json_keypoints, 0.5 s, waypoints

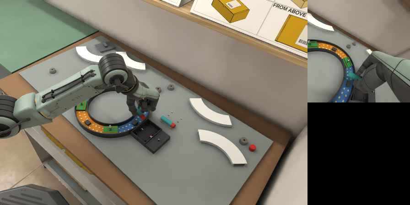R 397 -507 849, -8 8 -99, 73 -67 -11, 4, tips 19 40 148, 21 73 150, 8 53 83, -13 50 74. Base. Camera -176 -660 1510, 68 12 -72, 22 -97 5
{"arm": {"points": [407.2, -516.6, 968.6, 388.7, -499.2, 850.7, 406.1, -515.2, 848.0], "thumb": [19.3, 39.7, 148.5], "index": [21.4, 72.5, 150.4], "middle": [8.4, 52.8, 83.3], "ring": [-13.5, 49.6, 73.5]}, "base": [0.0, 0.0, 0.000]}

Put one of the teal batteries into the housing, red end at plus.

{"arm": {"points": [359.6, -548.5, 946.4, 336.8, -534.9, 828.9, 353.9, -545.0, 826.2], "thumb": [19.6, 44.0, 147.3], "index": [21.3, 68.0, 149.1], "middle": [8.3, 52.7, 83.3], "ring": [-13.5, 49.0, 74.3]}, "base": [0.2, 0.0, 0.000]}
